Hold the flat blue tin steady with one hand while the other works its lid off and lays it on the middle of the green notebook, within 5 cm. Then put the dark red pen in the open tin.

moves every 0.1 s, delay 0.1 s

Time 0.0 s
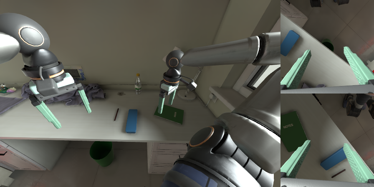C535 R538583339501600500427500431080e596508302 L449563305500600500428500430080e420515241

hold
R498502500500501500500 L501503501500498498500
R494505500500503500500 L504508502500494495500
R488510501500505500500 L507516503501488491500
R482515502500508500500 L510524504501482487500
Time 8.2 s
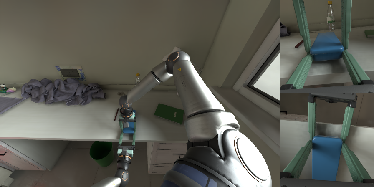C535 R487634341500600500400500503070e541528341 L486637343504500600600500496065e438600243

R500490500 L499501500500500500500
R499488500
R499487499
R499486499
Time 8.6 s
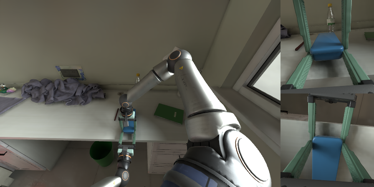C535 R487632342500600501400500503070e541526341 L486635343503498600600500497065e438600243

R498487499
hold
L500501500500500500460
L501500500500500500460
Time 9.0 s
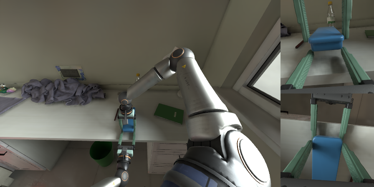C535 R487628341500600500400500502070e543525341 L486637343503500600600500497066e438600243

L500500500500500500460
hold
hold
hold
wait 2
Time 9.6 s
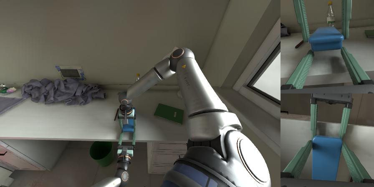C535 R487629341500600500400500502070e543525341 L486638343503500600600500497065e438600243

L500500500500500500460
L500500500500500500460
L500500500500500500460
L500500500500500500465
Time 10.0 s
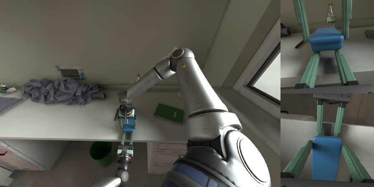C535 R487629341500600500400500502070e543525341 L486638343503500600600500497030e438600243

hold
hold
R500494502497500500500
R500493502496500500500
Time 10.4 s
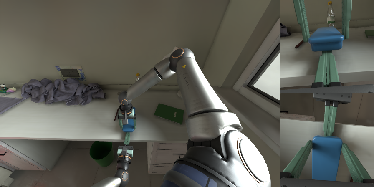C535 R487628341500600499400500502070e543525341 L486638343503500600600500497000e438600243

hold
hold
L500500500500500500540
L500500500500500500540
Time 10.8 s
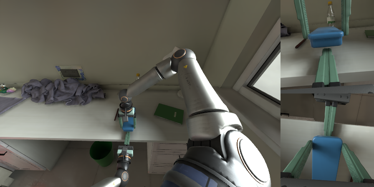C535 R487627342500600496400500502070e545525341 L486638343503500600600500497000e438600243

L500500500500500500540
L500500500500500500540
L500500500500500500540
L500500500500500500540
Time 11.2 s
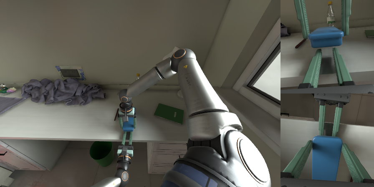C535 R487627342500600496400500502070e545525341 L486638343503500600600500497031e438600243

L500500500500500500540
L500500500500500500536
hold
hold
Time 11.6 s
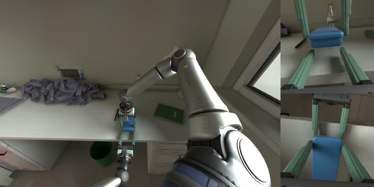C535 R487627342500600496400500502070e545525341 L486638343503500600600500497067e438600243

hold
hold
hold
R500503500
R500508499501500500500
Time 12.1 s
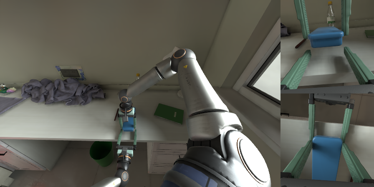C535 R487627342500600496400500502070e545525341 L486638343503500600600500497080e438600243

R500511499502500500500
R500512499502500500500
R500512499502500500500
R500511500502500501500
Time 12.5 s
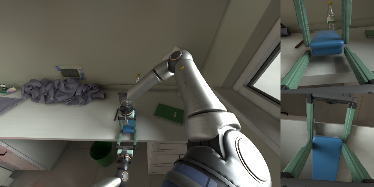C535 R487632341500600498400500502070e542527341 L486638343503500600600500497080e438600243

R500507500
R500502499501500500500
hold
R500500500
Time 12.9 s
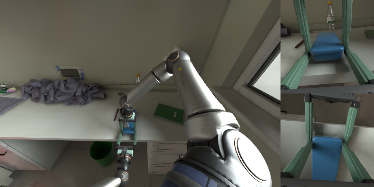C535 R487634341500600500400500503070e541527341 L486638343503500600600500497080e438600243

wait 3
R500500501
hold
hold
L500500500500500500460
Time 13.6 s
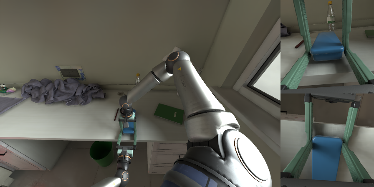C535 R487634341500600500400500503070e541527341 L486638343503500600600500497080e438600243

L500500500500500500460
L500500499500500500460
L500500499500500500460
L500500500500500500490
